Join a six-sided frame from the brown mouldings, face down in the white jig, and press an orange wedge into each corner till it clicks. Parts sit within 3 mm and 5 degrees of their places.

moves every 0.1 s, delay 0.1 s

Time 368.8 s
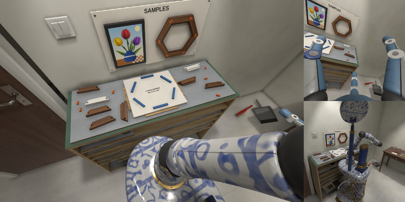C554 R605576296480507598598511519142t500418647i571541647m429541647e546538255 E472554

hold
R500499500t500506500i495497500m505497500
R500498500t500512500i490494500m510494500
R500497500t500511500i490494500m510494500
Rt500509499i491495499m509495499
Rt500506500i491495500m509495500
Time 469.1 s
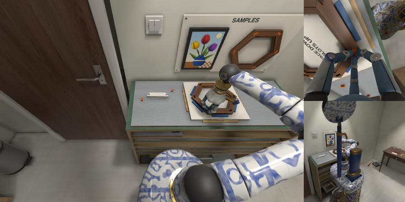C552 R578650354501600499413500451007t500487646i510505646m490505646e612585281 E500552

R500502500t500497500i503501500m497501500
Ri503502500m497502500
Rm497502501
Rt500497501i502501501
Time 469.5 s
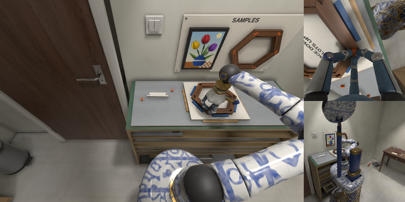C552 R578651354501600499413500451010t500486645i511506645m489505645e612585281 E500552

Rt500498502i503502502m497503502
Rt500500501i498500499m501500499
Rt500504498i494497497m506497497
R498495501t500503498m505497497
R493483502500501500500t500499500i499500500m501500500e496494505
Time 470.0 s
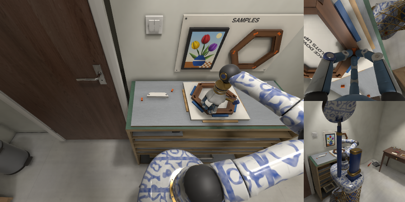C552 R578651354501600499413500451006t500488645i509505644m491505644e612585281 E500552

R481477505500504500500t500495502i506503503m494504503e492489512
R463482511500508500500t500494502i507504503m492505503e486486524
R450490515500512500500i506503502e481485532
R445496516500514500500e477487536
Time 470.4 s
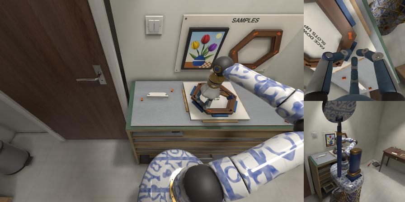C552 R566643357501600499409501458016t500483646i513507646m487508646e608581286 E500552

R446499515500516500500e475488536
R446500516500518501500e472489536
R446500516501520501500e470490535
R445500516501520501500e467491533
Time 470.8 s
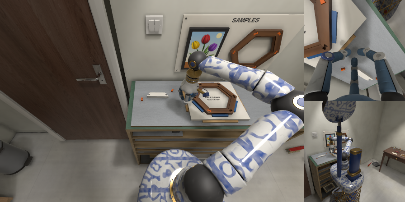C552 R543642364501600499402501483020t500482646i515508646m485509646e597575302 E500552

R446500516501520501500e464492532
R446500516501521501500e462495530
R446499516501520501500e460496529
R446499516501519501500e458498527
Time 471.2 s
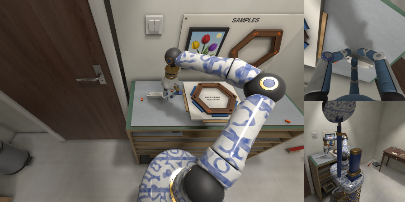C552 R519642371501600499401501514020t500482646i515509646m484509646e581572317 E500552

R446500515501518501500e457501525
R446501516501517501500e455505524
R448505515500514501500e455508522
R451514514500511500500e457513520
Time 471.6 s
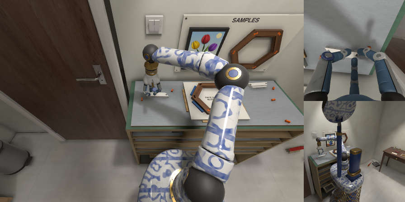C552 R492643379500600499409501541020t500482646i515509646m484509646e557573331 E500552

R465522510501507500500e470516516
R484526505
R498522502501501501500
R502512500
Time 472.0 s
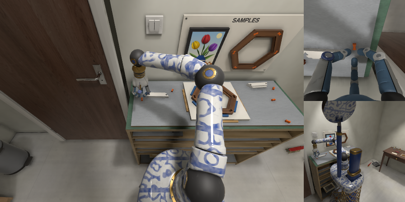C552 R483652382501600499412501547020t500482646i515509646m484509646e548578335 E500552

R501504500
hold
hold
hold
hold
